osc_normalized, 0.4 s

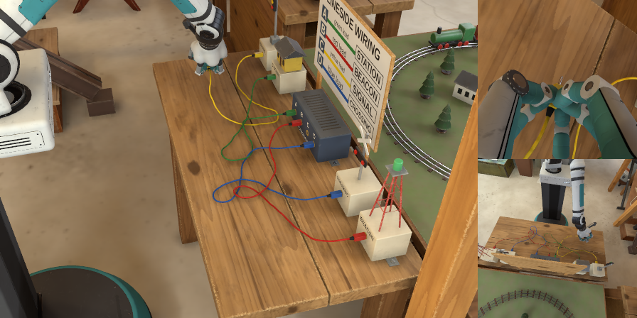R 607 364 80, 8 53 -84, 90 -40 -17, 7, tips 0 -11 140, 5 -2 136, 7 8 139, -2 13 140, -11 -10 141. Base. Camera 293 -1123 997, 20 73 -65, 96 -27 0

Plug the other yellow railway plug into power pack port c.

[0.120, -0.632, 0.023, -0.220, -0.011, -0.578, 0.95, 0.000, 0.000, 0.000, 0.000, 0.000, 0.000, 0.000, 0.000, 0.000, 0.000, 0.000, 0.000, 0.000, 0.000, 0.000, 0.000, 0.000, 0.000]
